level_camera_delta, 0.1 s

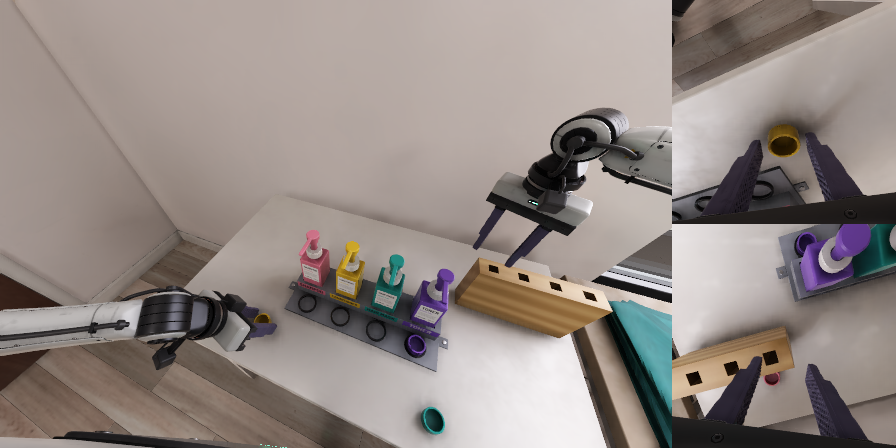R 349 390 307, 0 100 0, -70 0 72, 56. L -185 564 226, 25 91 34, -80 0 60, 56. Base. Camera 588, 0 71 71, 100 0 0

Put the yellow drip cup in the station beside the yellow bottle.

R500500500 L500500500500500500480 B500500500
